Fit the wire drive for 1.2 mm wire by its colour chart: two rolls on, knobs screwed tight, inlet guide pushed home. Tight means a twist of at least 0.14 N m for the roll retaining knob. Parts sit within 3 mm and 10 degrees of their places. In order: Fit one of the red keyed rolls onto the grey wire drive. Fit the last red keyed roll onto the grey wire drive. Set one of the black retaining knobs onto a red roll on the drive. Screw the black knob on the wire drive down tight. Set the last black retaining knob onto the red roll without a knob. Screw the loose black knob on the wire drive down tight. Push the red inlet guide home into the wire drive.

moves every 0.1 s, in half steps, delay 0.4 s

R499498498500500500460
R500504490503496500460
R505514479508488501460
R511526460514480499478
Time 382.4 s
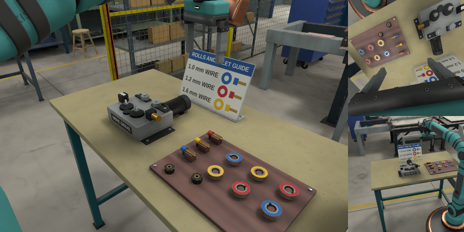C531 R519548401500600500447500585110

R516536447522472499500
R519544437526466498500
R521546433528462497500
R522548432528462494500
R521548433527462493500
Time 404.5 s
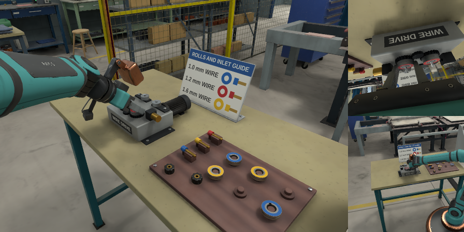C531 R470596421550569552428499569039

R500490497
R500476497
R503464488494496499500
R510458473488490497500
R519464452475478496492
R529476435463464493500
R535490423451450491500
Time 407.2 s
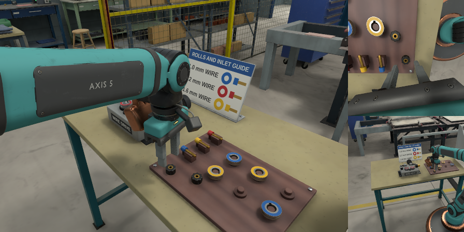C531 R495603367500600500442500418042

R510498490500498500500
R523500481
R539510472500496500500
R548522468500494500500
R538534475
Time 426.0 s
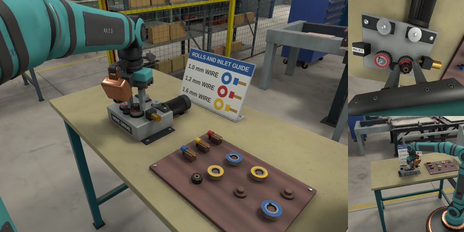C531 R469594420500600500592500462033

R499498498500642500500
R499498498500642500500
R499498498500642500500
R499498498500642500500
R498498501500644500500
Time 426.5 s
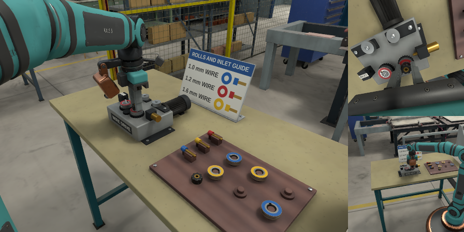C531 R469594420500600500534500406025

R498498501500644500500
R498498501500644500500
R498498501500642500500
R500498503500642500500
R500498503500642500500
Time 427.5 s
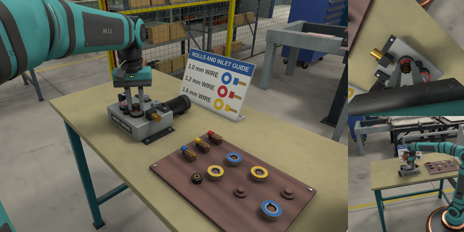C531 R469594420500600500400500506025

R502498503500644500500
R504498502502642499500
R503498500502642499500
R503498500500642500500
R503498500500642500500
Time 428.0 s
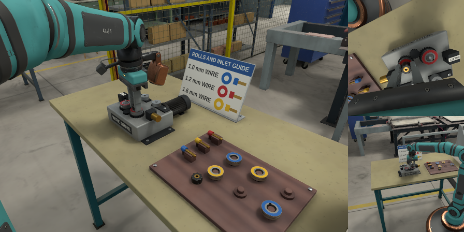C531 R468594420500600500456500590025

R504498499499642498500
R504498499499642498500
R503498498499644498500
R503498498499636498500
R503498498499596498500
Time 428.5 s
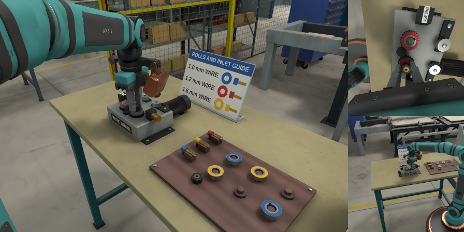C531 R468595420500600500555500584025

R503496498499550498500
hold
R500496497499504498500
hold
hold
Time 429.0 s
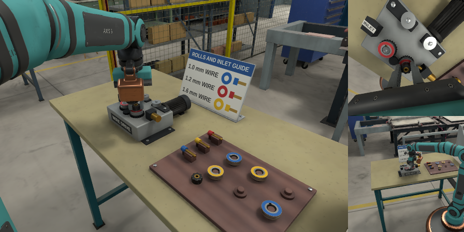C531 R469595420500600500600500508025

hold
R500496497499452498510
R502496496499406498508
R500498497500370500500
R500498497500360500500
R499498498500358500500
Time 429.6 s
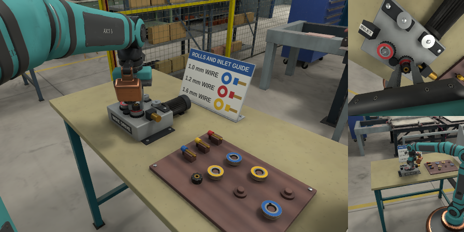C531 R469595420500600500600500503025

R499498498500358500500
R499498498500358500500
R500498497500358500500
R500496497500358500500
R500496497500358500500
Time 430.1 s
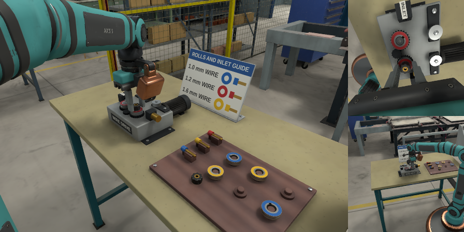C531 R469594420500600500557500582033

R499498498501358502500
R499498498501356502500
R499498498501356502500
R500496497502358499500
R499496496500358500500
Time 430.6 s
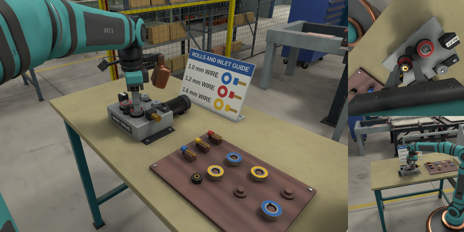C531 R469594420500600499467501594033

R499498496500358500500
R500498497500358500500
R499498498501358502500
R499496498501358502500
R499498498498358501500
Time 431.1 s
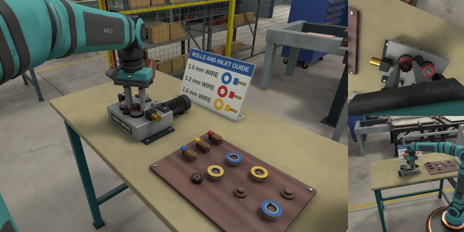C531 R469594421500600500402500519033

R500498497500358500500
R500498497500358500500
R500496497500356500500
R499496498500356500500
R499498498498358501500
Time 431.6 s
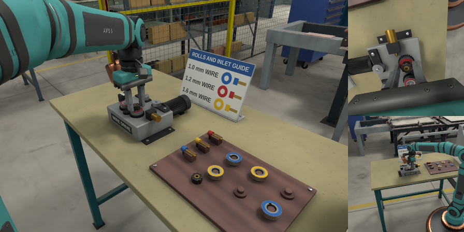C531 R469594421500600500434500425033

R499498498498358501500
R500498497500358500500
R500498497500366500500
R500496497500404500500
R499496498500448500500
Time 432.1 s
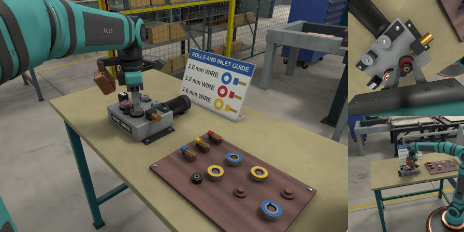C531 R469594421500600500532500405033

hold
R498498497
hold
hold
hold
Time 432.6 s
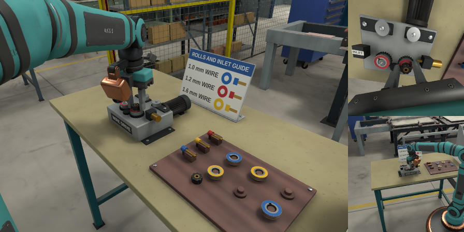C531 R469594421500600500592500460033

R500498497500546500467
R500498497500594500500
R500498497500630500500
R499498498500640500500
R499498498500642500500
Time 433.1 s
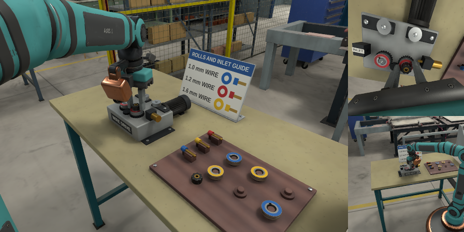C531 R469595421500600500590500457025

R497498500500642500500
R497498500500642500500
R498498501500642500500
R498498501500644500500
R498498501500644500500
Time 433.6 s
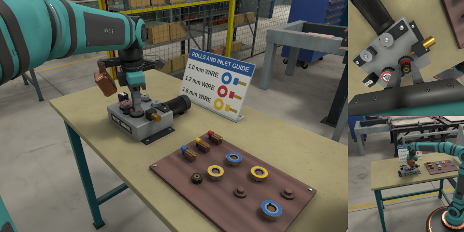C531 R469595420500600500524500403025

R498498504500644500500
R498498504500642500500
R498498504500642500500
R499498506500642500500
R501498504500642500500
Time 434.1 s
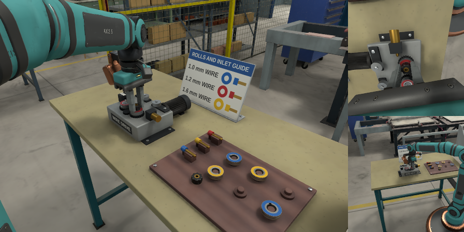C531 R469595420500600500428500431025

R501498504500642500500
R502498506500642500500
R502498506500644500500
R504498505500644500500
R504498505502644499500
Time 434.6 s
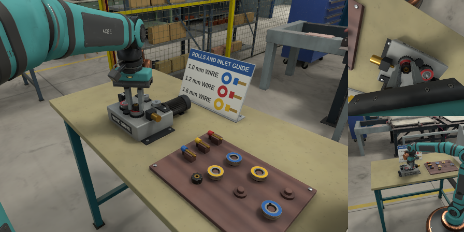C531 R468595420500600500404500527025

R505498504500642497500
R505498504500642497500
R504498502500642497500
R506498501499642498500
R506498501499642498500
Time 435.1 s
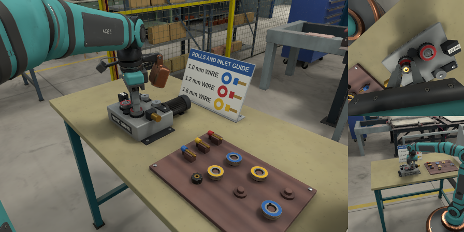C531 R468595420499600500486500599025

R504498499499642498500
R504498499499642498500
R504498499499636498500
R503498498499596498500
R503498498499552498500
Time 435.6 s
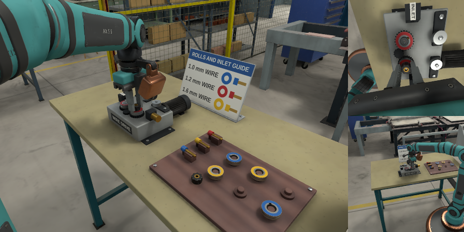C531 R468595420500600500578500563025

hold
hold
hold
hold
R502498499499452498510
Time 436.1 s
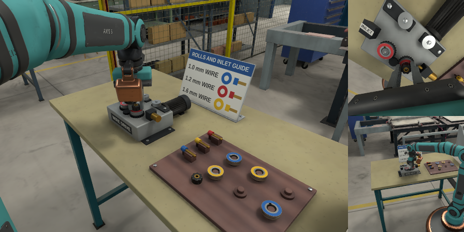C531 R469595421500600501600500504025

R502498499499406498508
R500496497499370498500
R499496496500360500500
R499496496500360500500
R500498497500358500500
R499498498500358500500
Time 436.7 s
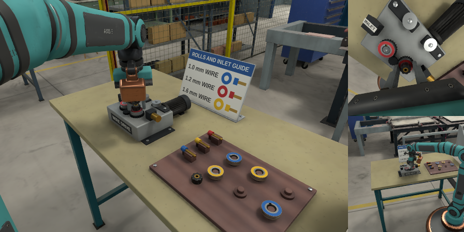C531 R469595421500600500594500534033

R499498498500358500500
R499496498500360500500
R500496497500360500500
R500498497500358500500
R500498497500358500500
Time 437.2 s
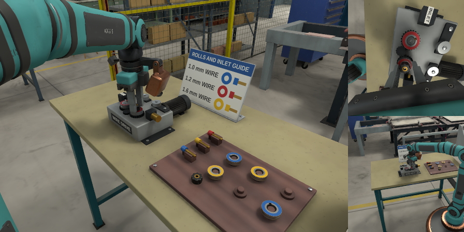C531 R469595421500600500529500596033

R499498498501358502500
R498496497501358502500
R498498497501358502500
R500498497500360500500
R500498497500360500500
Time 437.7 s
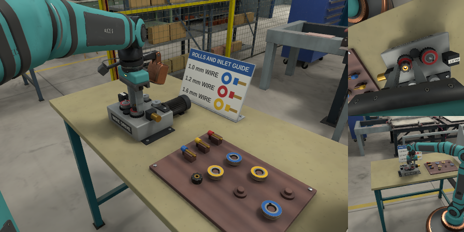C531 R469595421500600499425501566033

R500496497500360500500
R499496498501358502500
R499496498501358502500
R499498498500358500500
R500498497500358500500
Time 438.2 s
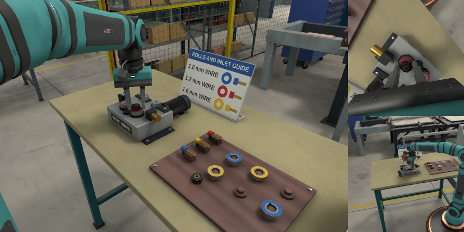C531 R469595421500600500405500470033

R500498497500358500500
R500498497498358501500
R499498498500360500500
R499498498500360500500
R499496498500358500500
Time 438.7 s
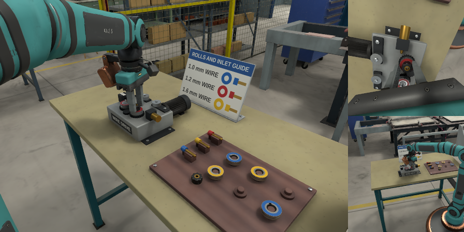C531 R469595421500600500468500405033

R500496497500366500500
R500498497500404500500
hold
hold
hold
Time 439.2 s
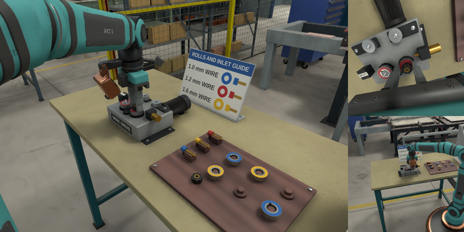C531 R469595421500600500565500424033

hold
R499496498500544500467
R499496498500590500500
R499496498500626500500
R499496498500636500500
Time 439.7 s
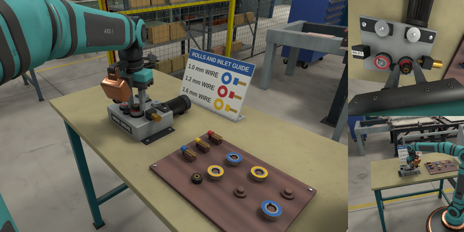C531 R469595421500600500590500457033

R499496498500640500500
R497496500500640500500
R497496500500640500500
R497496502500640500500
R497496502500640500500
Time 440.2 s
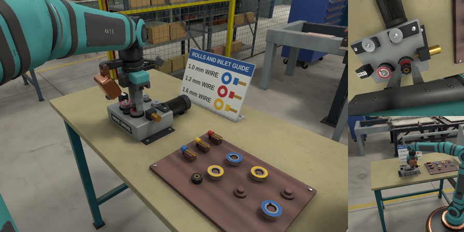C531 R469595420500600500542500409025

R496496505500640500500
R496496505500640500500
R497496507500640500500
R497496507500640500500
R499496508500640500500
